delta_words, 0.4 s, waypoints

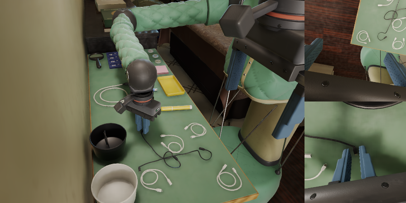R -25 497 520, 0 100 0, -84 0 55, 16. L 160 191 258, 0 100 0, -26 0 97, 110. Camera 514, 1 59 81, 100 -1 0

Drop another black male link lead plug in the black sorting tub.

R down 5 tipaway 0 L right 0 tipaway 0
